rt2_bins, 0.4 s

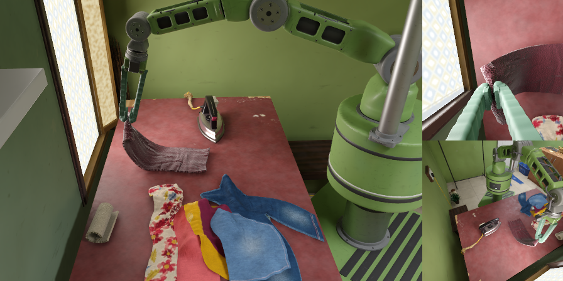R 750 509 978, 18 15 -97, -69 -69 -23, 3. Camera -276 1202 1638, 57 -62 -54, -74 -67 -1

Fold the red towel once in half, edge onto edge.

0 117 116 128 127 129 128 254
